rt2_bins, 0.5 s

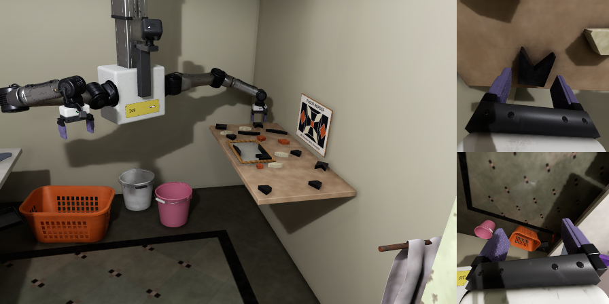R 378 -492 1131, 0 0 -100, 0 -100 0, 94. L 193 861 870, 0 0 -100, -63 -78 0, 71. Base. Camera 1683 -1077 1636, -62 68 -39, 72 69 6

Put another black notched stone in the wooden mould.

0 128 128 128 128 128 128 0 127 127 108 128 128 128 61 128 128 128
